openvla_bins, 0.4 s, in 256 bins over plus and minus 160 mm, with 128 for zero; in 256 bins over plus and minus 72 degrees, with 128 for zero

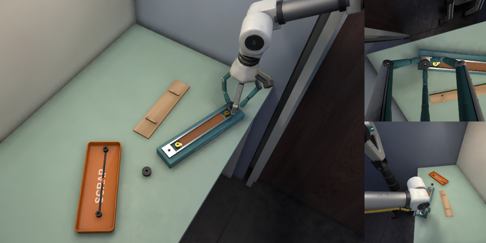R 169 -52 1056, -5 58 81, -97 17 -18, 36, tips 0 -24 200, 21 12 200, -22 12 200. Base. Camera 881, 5 -57 -82

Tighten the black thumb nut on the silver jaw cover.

128 128 128 132 77 56 55 128 128 128 128 128 128 128 128 128 128 128 128
